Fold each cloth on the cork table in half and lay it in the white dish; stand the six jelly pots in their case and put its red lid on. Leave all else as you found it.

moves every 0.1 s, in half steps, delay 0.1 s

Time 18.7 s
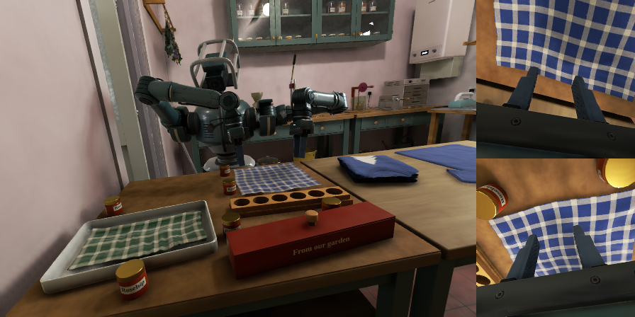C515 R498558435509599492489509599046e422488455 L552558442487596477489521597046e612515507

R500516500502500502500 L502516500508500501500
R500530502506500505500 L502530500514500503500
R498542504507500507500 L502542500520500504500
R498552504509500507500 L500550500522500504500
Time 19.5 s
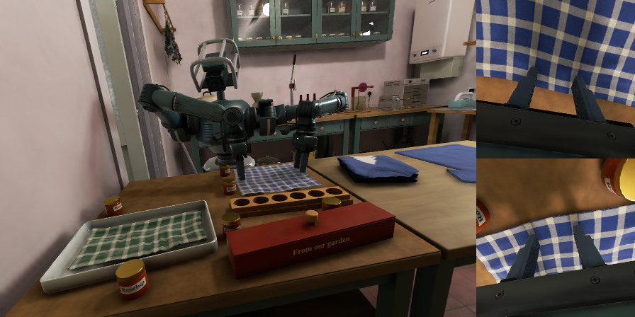C515 R497572436503600500488501599046e425496451 L552571442483599496488502599046e610514501

R500512500500500500460 L500510500502500500460
R500510500500500500490 L500510500500500500490
R498512500500500500490 L500510500500500500490
R498510498500500500490 L502510500502500500490
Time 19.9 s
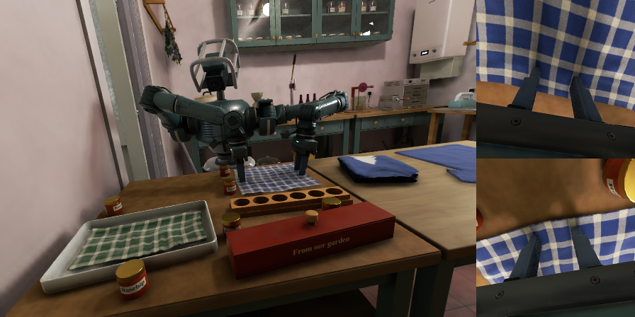C515 R497574436503600501488500599037e426497450 L552573442484599498488501599037e610514500

R498508496500500500490 L502508498502500500490
R500508496500500500490 L502506498500500500490
R500506496500500500490 L500506500500500500490
R500506500500500502491 L500506502502500500490
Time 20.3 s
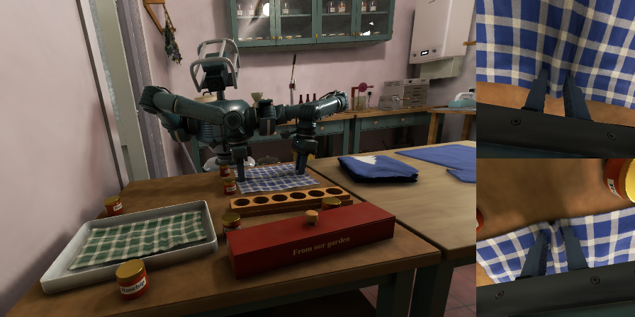C515 R497574436503600501488500599019e426497450 L552573442484599498489501599019e610514500

R498506500500500500491 L500506502502500500492
R498506500500500500495
L500506500500500500495
R500506498
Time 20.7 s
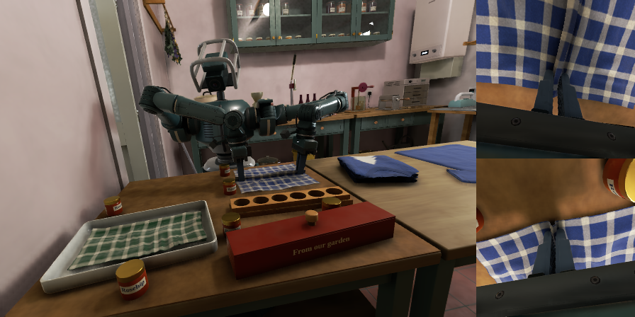C515 R497574436503600501488500599003e426497450 L552573442484599498489500599008e610514500

hold
R500504500 L502504498
R500498500498500500500 L502498498498500500500
R500488500494500501500 L500488498494500499500
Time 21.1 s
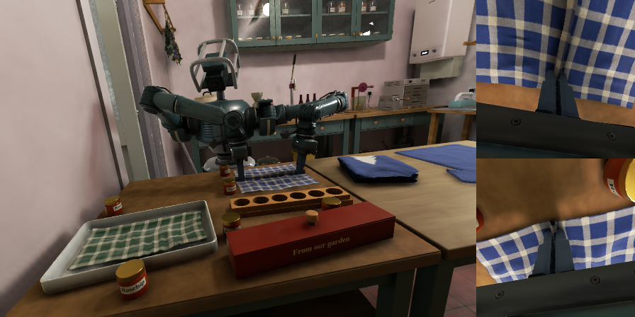C515 R497574436503600501488500599003e426497450 L552573442484599498489500599002e610514500

R500464500488500503500 L500466500488498497500
R500440500482500504500 L500442500482498496500
R498420500477500506500 L502422500476498494500
R498410500471500509500e510428543 L502410500472498493500
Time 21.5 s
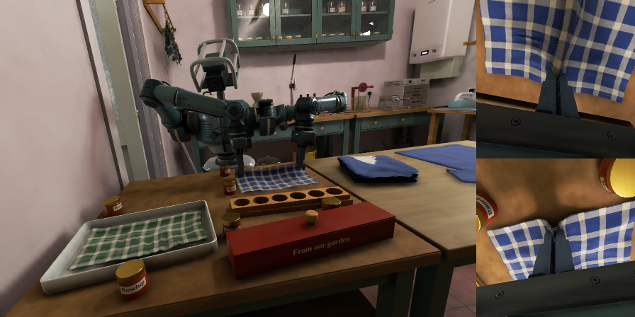C515 R497565436501600491488509599003e426491453 L552565442485598488488510599002e611515503

R498400500469502509500e513424551 L502402500469498493500
R498398500467502509500 L502400500467496493500
R491406491469500509500 L497406494469496493500
R482418480471500509500 L486418483472496493500
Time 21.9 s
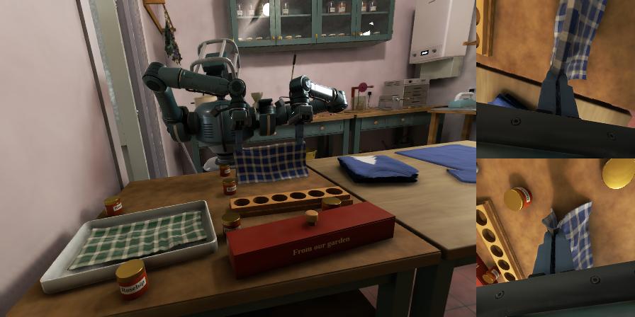C515 R497544436494595468488531594003e428477463 L552544442490593465486533593002e612514508

R464444456477500508500 L469444461478496494500e484448474
R450470437483498506500 L453470441482496496500
R439488422487498507500 L442488428486496499500
R433496416489498507500 L437496422488496499500
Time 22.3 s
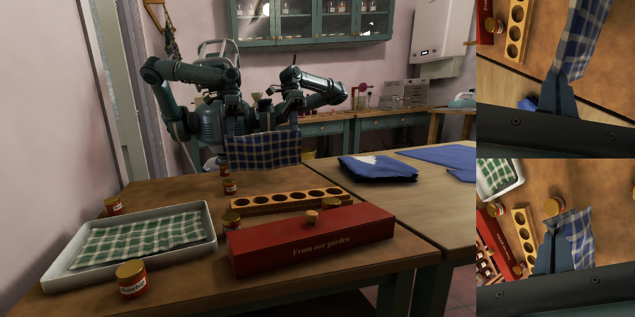C515 R489533426490589454485544589003e425471468 L545534433494587452485547587002e609505504

R432498413489498507500 L435498420488496499500
R430500413489498505500e459512492 L435498420488496499500
R430500413489498505500 L435498422488496499500e440456434
R432500413489498507500 L435500422488496499500e436462436
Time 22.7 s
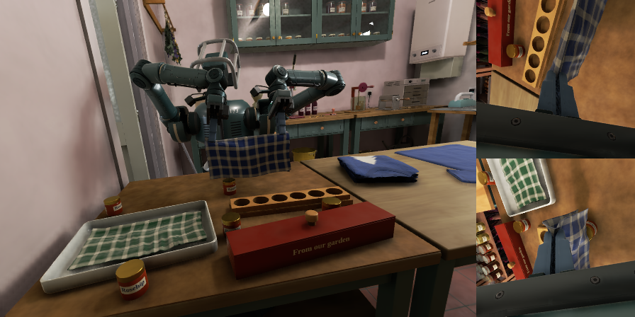C515 R476533409488584448482550585003e416473466 L531532417496583444483554582002e599494489

R432498413491498507500 L435500422486496499500e433470438
R432500413491498505500 L437500420488496499500
R430502413489498505500 L435502422488496499500
R430504413487498505500 L435504422488496499500
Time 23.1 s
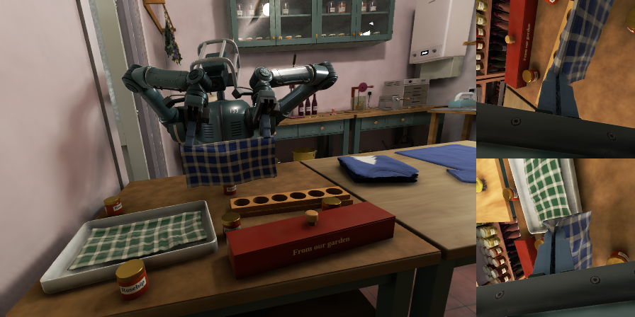C515 R462532392486580442478554581003e409477464 L517531401498578437482561577002e585487476

R430506413489498507500 L435506422488496501500
R430508413489498507500 L437508420488496501500
R430510413489498507500 L437510420488496499500
R430510415489498507500 L437510422488496499500e416508456
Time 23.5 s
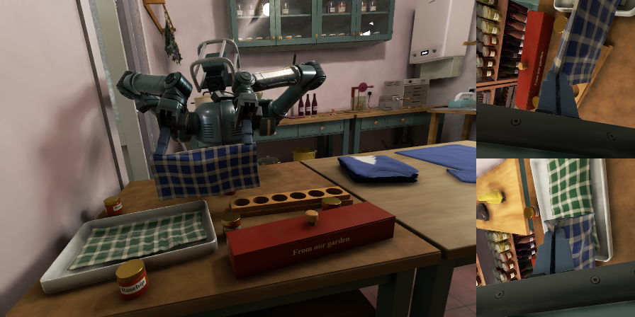C515 R449532374484575436474559576003e404482461 L503532385499572431480568571002e569487464

R430510415489498507500 L435510422488496499500
R430510415489498507500 L437510422488496499500
R430512413489498507500 L437512422488496499500
R430512415489498505500 L437512422486496499500
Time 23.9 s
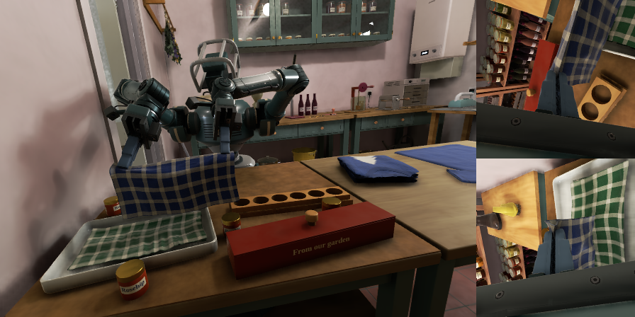C515 R435534357483570431470563571003e402489457 L490533369501567425478573565002e551490456

R431510417489498505500 L439512424486496501500
R435508422489500507500 L442510428488496499500
R448508437491500505500 L455508442492496499500
R462508456494500503500 L471506461494498499500
